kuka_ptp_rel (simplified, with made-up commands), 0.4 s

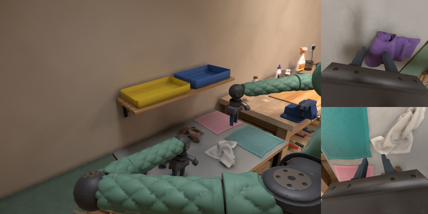R joints 92 65 -97 121 88 -85 47, 650 -321 171, 0 0 -100, -17 99 0, 40. L joints 82 46 -102 122 75 -88 88, 609 167 35, -3 17 -99, -17 97 17, 50. Torso joints 648. Camera -49 678 856, 75 -50 -43, -57 -82 -6

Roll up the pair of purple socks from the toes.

R: PTP_REL {A1 -0.03, A2 -0.05, A3 -0.02, A4 -0.14, A5 0.03, A6 0.02, A7 -0.08}
L: PTP_REL {A1 -1.11, A2 -0.12, A3 -0.39, A4 -0.66, A5 -1.22, A6 0.76, A7 -0.18}
L: GRIP(47.4)
